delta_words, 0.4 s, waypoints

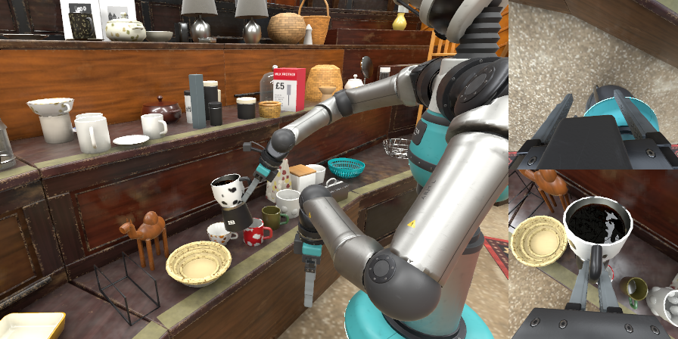R -30 435 909, -49 86 16, 28 -2 96, 14. L 127 521 587, 0 100 0, 25 0 97, 80. Camera 631, 0 35 94, 100 1 0

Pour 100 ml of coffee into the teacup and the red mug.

R down 1 near 1 tipnear 1 ccw 1 tipright 1 close 14 L right 0
